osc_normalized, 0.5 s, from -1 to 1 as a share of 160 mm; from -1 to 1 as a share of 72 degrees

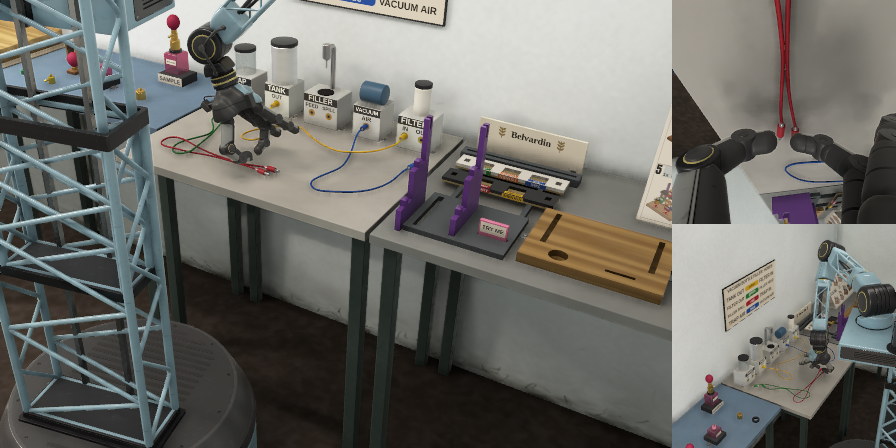R 325 -210 39, -1 -36 -93, 95 -31 10, 14, tips 0 -20 157, 30 120 161, 0 17 159, -30 124 157. Camera -1152 -865 830, 82 25 -52, 31 -95 3

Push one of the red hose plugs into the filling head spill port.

[-0.004, -0.004, -0.183, 0.001, 0.003, 0.019, 0.82, 0.000, -0.008, -0.004, 0.000, 0.004, 0.005, 0.000, -0.010, -0.003, 0.000, 0.000, 0.004]
